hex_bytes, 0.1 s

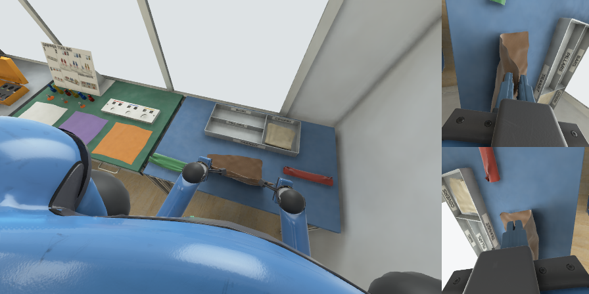R 253 726 231, 15 85 50, -25 52 -81, 2. L -59 723 326, 15 85 50, 25 -52 81, 12. Base. Camera 898, 0 86 51, 100 0 0

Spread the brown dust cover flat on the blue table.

7FF87C84F7CB7F6807F878037848498317FF7FFEF4800800800
